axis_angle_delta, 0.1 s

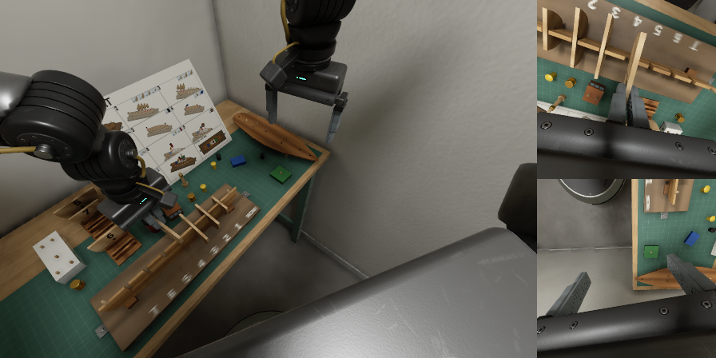R 430 -200 317, 0 -1 -100, 74 67 -1, 110. L 421 130 149, 0 0 -100, -60 80 0, 5. Base. Camera 121 -25 598, 58 -20 -79, -33 -94 0

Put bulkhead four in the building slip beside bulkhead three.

right position: 0.0 0.0 0.0
left position: -0.6 -1.3 -1.4; rotation: 0.00 0.00 -1.00 5.5; gripper: 0.0
base: 0.0 0.0 0.0
